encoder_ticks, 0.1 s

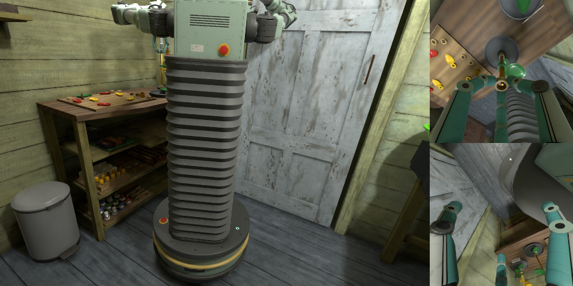R joints 103 27 -49 140 -98 138 162, 239 -138 1171, 0 0 -100, 0 100 0, 142, tips 0 -82 147, 71 41 147, -71 41 147. L joints 102 54 -86 87 -131 130 -50, 519 367 1090, 0 0 -100, 79 -61 0, 21, tips 0 19 146, 16 -9 146, -16 -9 146. Torso joints 385. Base. Camera -997 -95 1117, 92 5 -39, 8 -100 6
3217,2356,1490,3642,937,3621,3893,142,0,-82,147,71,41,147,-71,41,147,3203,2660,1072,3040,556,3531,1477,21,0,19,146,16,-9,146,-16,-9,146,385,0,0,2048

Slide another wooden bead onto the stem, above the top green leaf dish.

3217,2356,1489,3642,936,3621,3892,142,0,-82,147,71,41,147,-71,41,147,3156,2669,1088,3060,558,3490,1510,6,0,10,142,5,-3,140,-5,-3,141,385,0,0,2048
